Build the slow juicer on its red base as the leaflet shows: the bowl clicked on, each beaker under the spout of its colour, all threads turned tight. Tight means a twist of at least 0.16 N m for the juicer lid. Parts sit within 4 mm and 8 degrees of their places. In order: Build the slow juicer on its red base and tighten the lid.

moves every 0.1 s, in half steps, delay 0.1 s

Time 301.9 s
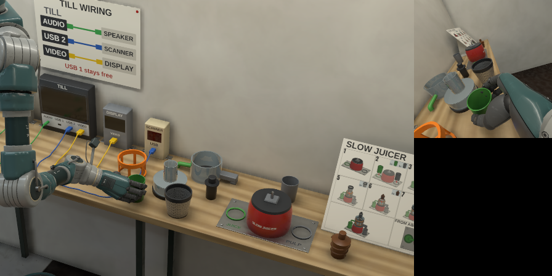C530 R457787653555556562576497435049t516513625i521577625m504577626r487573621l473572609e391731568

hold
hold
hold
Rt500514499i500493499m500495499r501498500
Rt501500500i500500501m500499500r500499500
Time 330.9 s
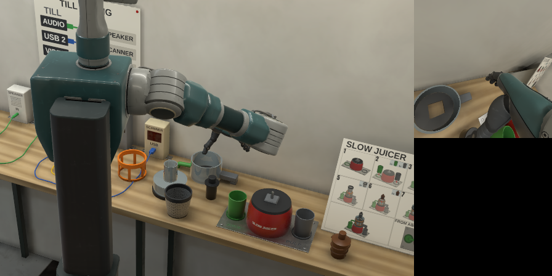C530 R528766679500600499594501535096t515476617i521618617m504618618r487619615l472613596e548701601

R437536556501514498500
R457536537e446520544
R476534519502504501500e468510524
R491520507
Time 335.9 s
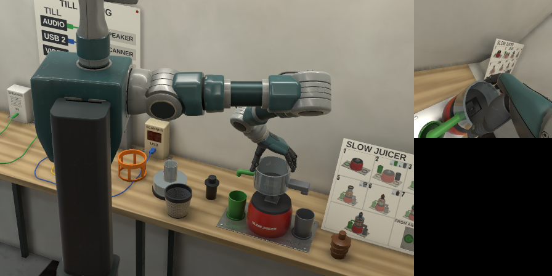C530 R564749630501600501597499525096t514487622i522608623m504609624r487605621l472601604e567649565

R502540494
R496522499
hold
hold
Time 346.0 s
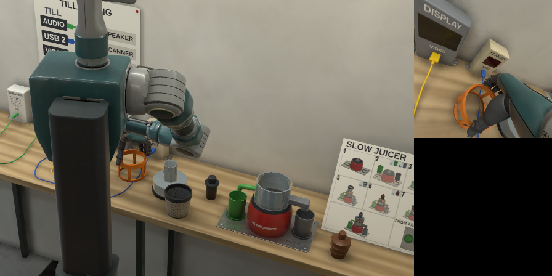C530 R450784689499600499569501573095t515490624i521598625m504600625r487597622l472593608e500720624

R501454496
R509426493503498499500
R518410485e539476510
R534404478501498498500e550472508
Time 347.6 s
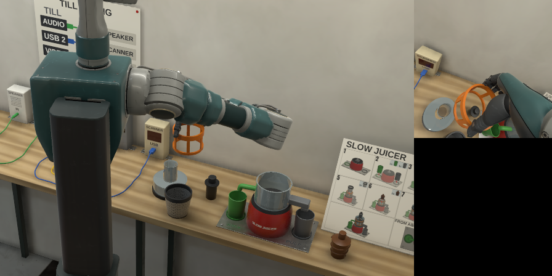C530 R500735662500600501560499580094t515490624i521599625m504600625r487597622l472593608e553695599

R592482446498494499500
R594486447501494498500
R594488447501494498500
R594492447500496500500
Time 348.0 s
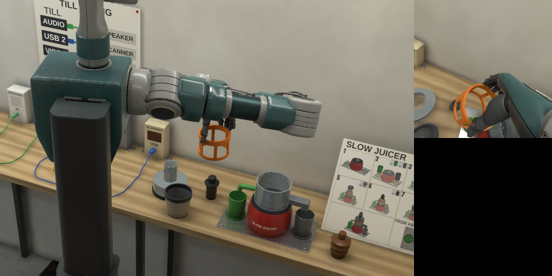C530 R521732651501600501556499583094t515490624i521599625m504600625r487597622l472593608e566672577

R594494447500496500500
R596498448500494500500
R596500448500494500500
R596504448500494500500
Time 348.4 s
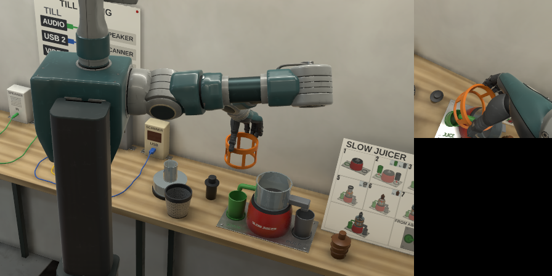C530 R542732640501600500552499585094t515490624i521599625m504600625r487597622l472593608e566642560

R593510451500494500500
R582516456502494501500
R569520462
R546526474500498500500
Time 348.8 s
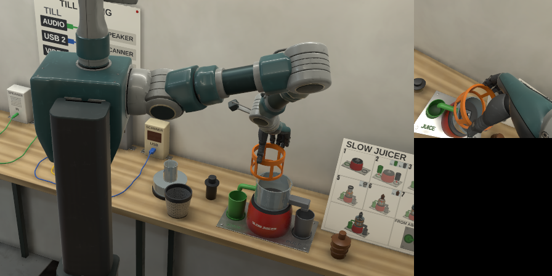C530 R561734630500600501548499588094t515490624i521599625m504600625r487597622l472593608e560627551

R524528486
R508520496
hold
hold
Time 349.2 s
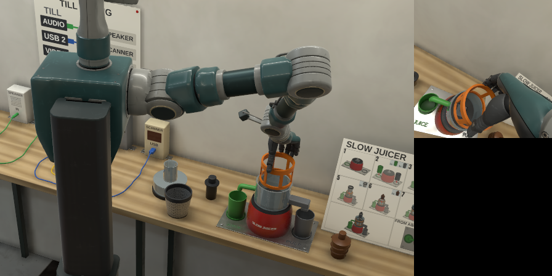C530 R566739627500600501548499588094t515490624i521599625m504600625r487597622l472593608e561629550

R496498499
hold
R497500501497498501500
R496504505494498504500
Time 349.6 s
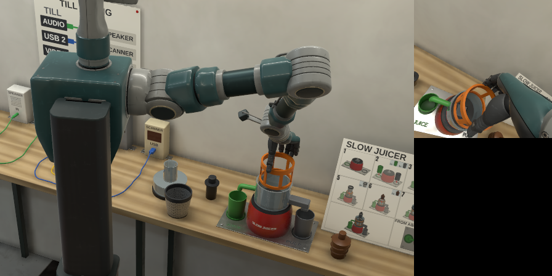C530 R566739627500600500548500588094t515490624i521599625m504600625r487597622l472593608e561629550

R494508504
R497508503497500501500i498490501r501498500
R498508499
R499510497
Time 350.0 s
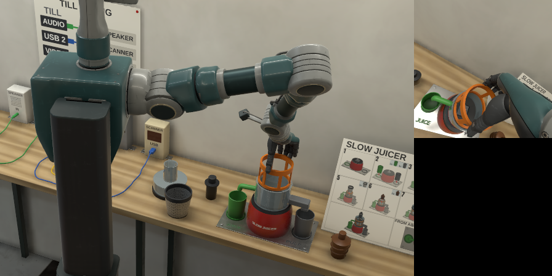C530 R566741628498600497547503588094t515490624i521599625m504600625r487597621l472593608e561629553

R497510497
R496510499
R497510501
R498510499
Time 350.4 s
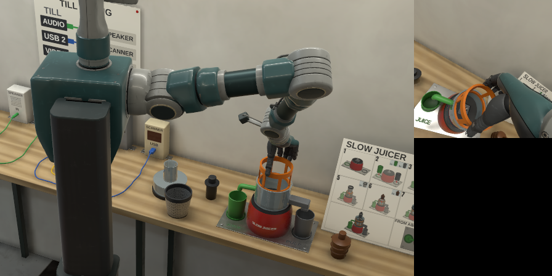C530 R565743628498600497547503588094t515490624i520599625m504600625r487597621l472593608e562631553

R498510499
R498510499
R498510499
R496510499
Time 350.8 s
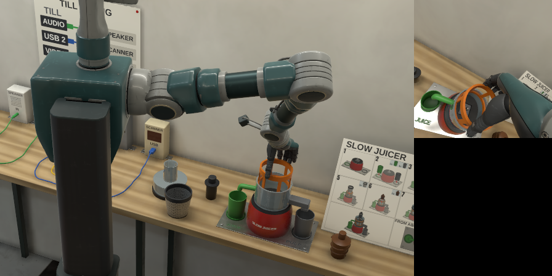C530 R566746628498600497547503588094t515490624i520599625m504600625r487597621l472593608e563634554

R496510499
R498510499
R498510499
R498510499
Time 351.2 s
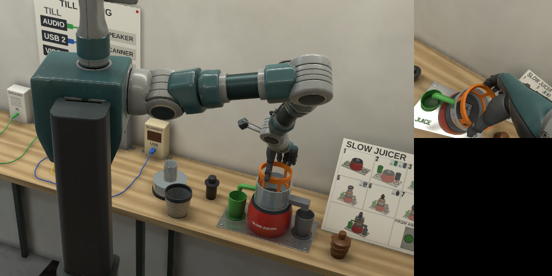C530 R565748628498600497547503588094t515490624i520599625m504600625r487597621l472593608e564636554

R498510499t499517503i500491501m501494500
R498510499
R498510499
R496510499
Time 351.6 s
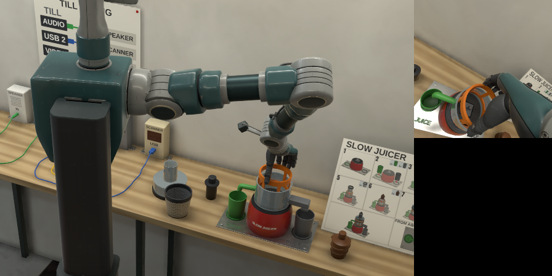C530 R566751628498600497547503588094t515490624i521599625m504600625r487597621l472593608e564638555

R496510499
R498510499
R498510499
R498510499
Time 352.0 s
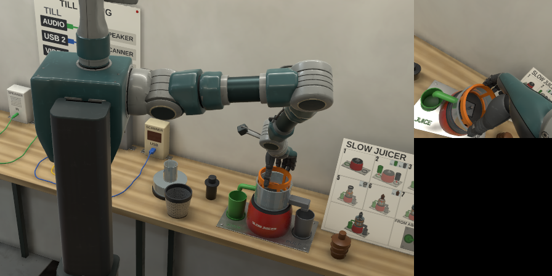C530 R565753628498600497547503588094t515490624i521599625m504600625r488597621l472593608e565640555

R498510499
R498510499
R498510499
R498510499
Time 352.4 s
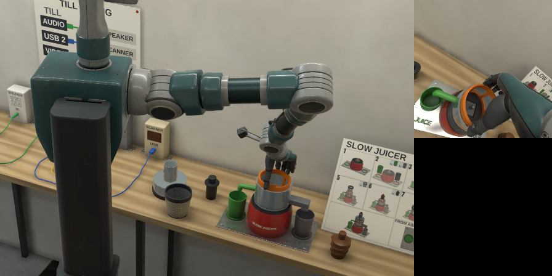C530 R565756628498600497547503588094t515490624i521599625m504600625r488597621l472593608e565642556

R499510497
R498498499
hold
R498500499t501517504i499490502
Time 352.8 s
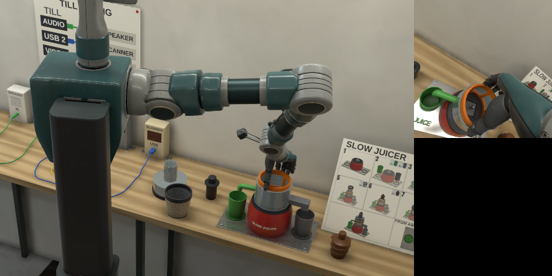C530 R566756628499600498547502588094t514490624i521599625m505600625r488597621l472593608e565643556

hold
hold
hold
R497498497t500513503i499492501m500495501
Rt500505501i500497500m500498500r500499500
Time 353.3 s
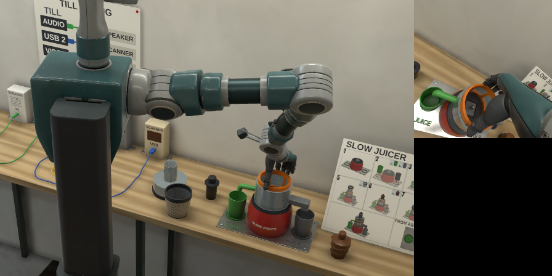C530 R566756628498600498547503588094t515490624i521599625m504601625r488597621l472593608e565642556

Rt500499500i500501500m500501500r500501500
R498498499t500499500l500501499
Rt500499499i500502500m500502500r500502500l500502499
R498498499t500499499i500502500m500503500r500503500l500503499
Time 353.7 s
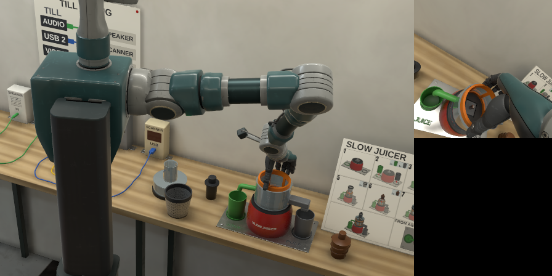C530 R565756628498600497547503588096t515488623i521600625m504602625r487598621l472593608e565642556

Rt500496498i500505499m500506499r500507500l499507497
Rt500492496i500511496m500510497r500514497l499516491
Rt500492496m500509496r500512496l500513492
Rt499495498i500507497l500510494
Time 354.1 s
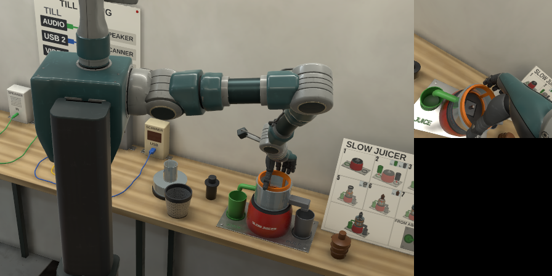C530 R565756628498600497547503588096t516484621i521606623m504608624r487606621l472599605e565642556

Rt500499500m500502499
hold
Rt501500500l500503497
Rt500500499
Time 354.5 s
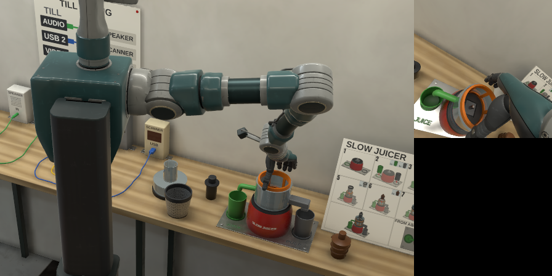C530 R565756628498600497547503588096t515480620i521613620m504614621r487613618l472608600e565642556

hold
Rl499503498
Rl499503498
R498494499t499503502i500495503m500497502r500498501l499497502
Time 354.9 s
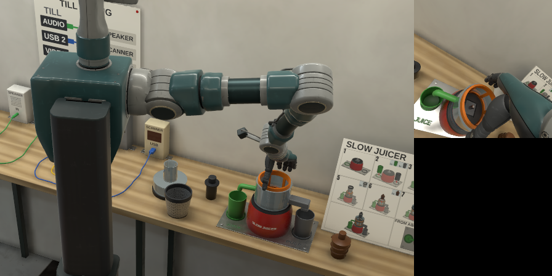C530 R565756628498600497547503588096t516480619i521613620m504614621r487613618l473608600e565642556

R496478499501500498500t499505503i500494503m500495503r500496503
R490460498501498498500m500494503
R461460503503490499500t500503501i500496501m500499500r500496502
R427472507503478499500t500505502i500496502m500499500
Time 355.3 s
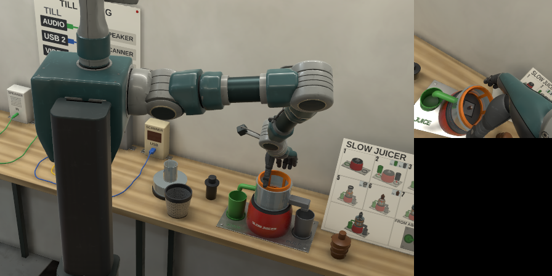C530 R565752628499600498547503588096t515484621i521608623m504609624r487610620l472606601e564639555

R404492512503472499500t500501501i500501500
R398508512503470499500t500504501i500499500m500497501
R393518512502468501500t500499500i500501500m500499501
R393522512500468500500t500499500
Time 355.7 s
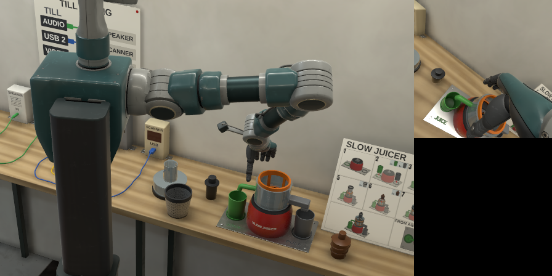C530 R547749630500600499530500596096t515488623i521606624m504608624r487608621l472605601e565640556

R396526511501468498500
R398530512501468498500
R398532512500470500500
R398534512500470500500
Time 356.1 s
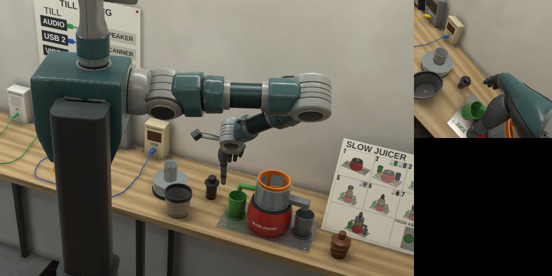C530 R525755633501600500506500600096t515486623i521607624m504608625r487608621l472605601e567652563

R398538510500470500500
R402540511500470500500
R409544509500474500500
R421546507500478500500
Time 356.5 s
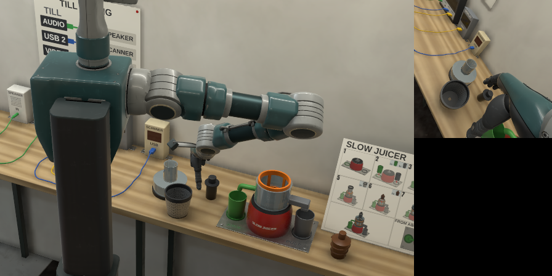C530 R504763635501600500484500599096t515486623i521607624m504608625r487608621l472605601e567670572

R443542505500484500500
R467534503502490501500
R485518501
R494506498500498500500
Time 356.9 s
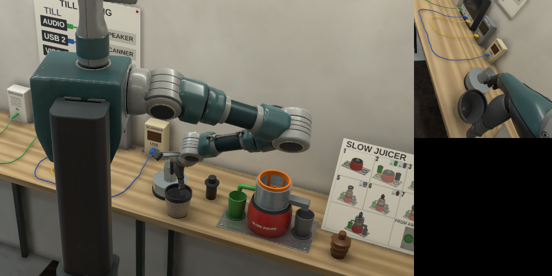C530 R492772637501600500472500596096t515487623i521607624m504608625r487608621l472605601e563683579

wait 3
R498498499
hold
R500498500
hold
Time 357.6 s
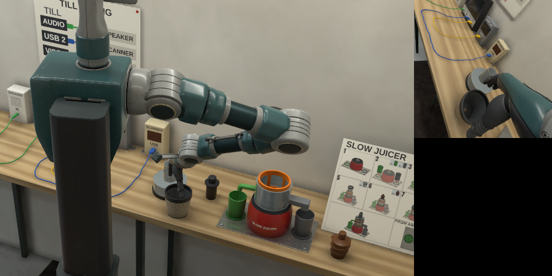C530 R491773637500600500471500596096t515487623i521607624m504608625r487608621l472605601e563684579

hold
hold
R499516497
R499532497t500503501i500497501m500497500r500499501l500499501
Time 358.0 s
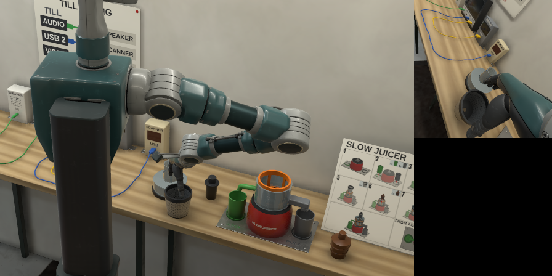C530 R492773637500600500471500596096t515487623i521607624m504608625r487608621l472605601e563684579

R499538497t500509502i500492502m500491501r500493501l500495503
R499532497t500512501i500489501m500488500r500489501l500492505
R498518499t500509501i500490500m500488500r500488500l501492504e498504506
R496506499499500502500t500510500i500489500m500488500r500488500l501493503
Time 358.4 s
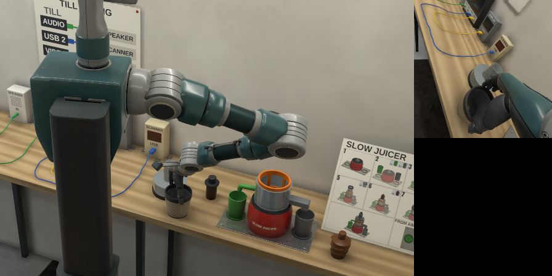C530 R492780637500600500471500596085t515497624i521597626m504597625r487599622l472599605e561688579

Rt500503500i500500501m500500501r500494500l500496502
Rt500511501i500499501m500501500
Rt501517502i499496501m500499500
Ri499493501m500496500r500498500
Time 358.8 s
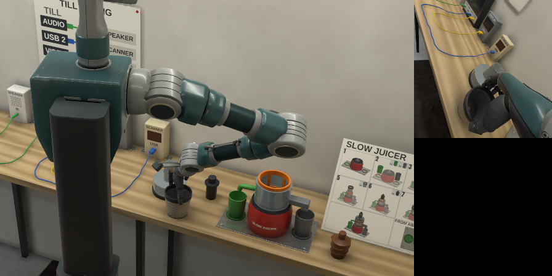C530 R491780637499600500471500596083t515498624i521595626m504597625r487592622l472593608e561688580

Rt500515501i499492501m500494500l500499500
hold
Rm500494500
Rt499515501
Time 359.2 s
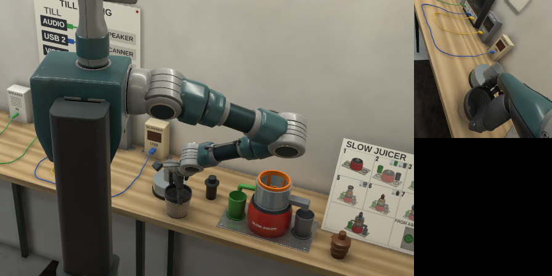C530 R491780637500600500471500596081t515499625i521595626m504597625r487592622l472592608e561688580

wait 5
R499502497
hold
hold
R501480498
R501458498t498515501m501494500r501497500
R505432498503502499500
R515414495503506499500
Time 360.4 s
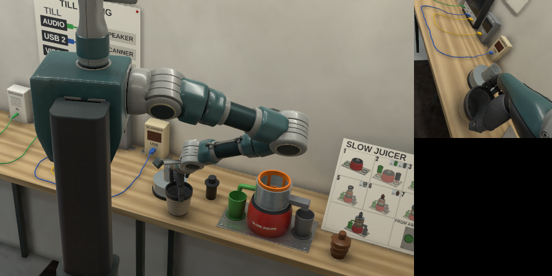C530 R492776637500600500471500596082t515499625i521595626m504597625r487592622l472592608e562685580

R528406493500510500500
R539408491498512499500
R552414491500514500500
R562422489500518500500
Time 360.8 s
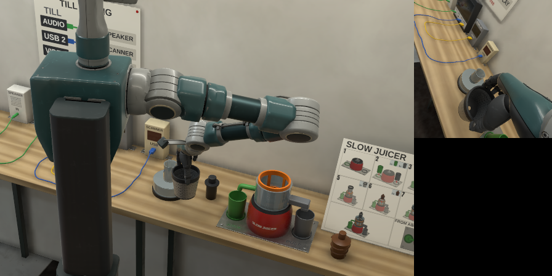C530 R498758636500600500477500597082t514499625i521595626m504597625r488592621l472592608e566671573

R571430488500520500500
R577436488500522500500
R583442488500524500500
R588450487500524500500e479416435
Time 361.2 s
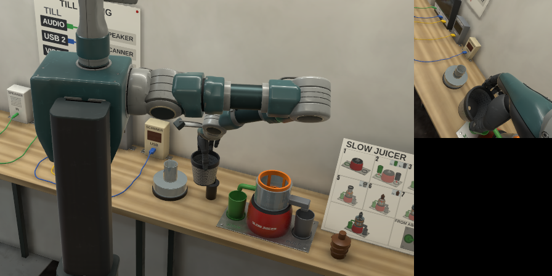C530 R513743634500600500491500600082t514499625i521595626m504597625r488592621l472592608e567650562

R590458486500524500500
R592462487500526500500
R595468486500526500500t501515500r500497500
R597474486500528500500
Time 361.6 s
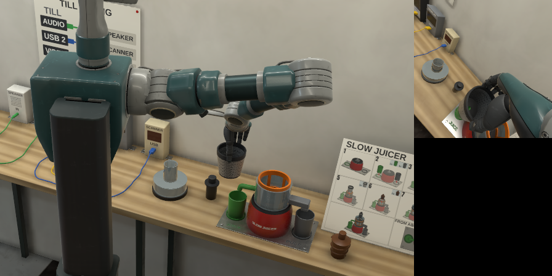C530 R533733631500600500510500600082t514499625i521595626m504597625r488592621l472592608e562634549

R598480487501528498500
R596488488501526498500
R585498489500524500500
R570508489500520500500
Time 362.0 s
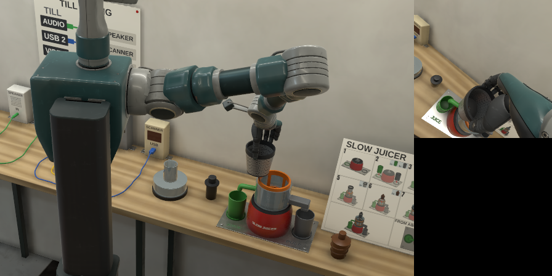C530 R554729629500600500529500596082t515499624i521595626m504596625r487592621l472592608e558625544

R545520493501514498500
R522526497
R504518499498502499500
hold
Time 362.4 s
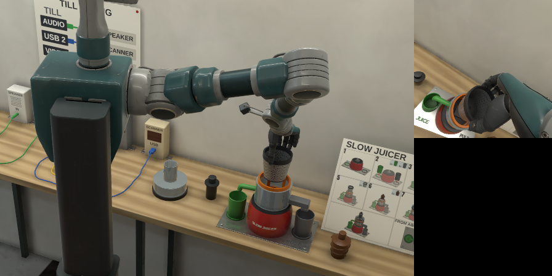C530 R565733627500600501539499592082t515499624i521595626m504596625r487591621l472592608e558628544

hold
hold
Rt499515501i500493500
hold
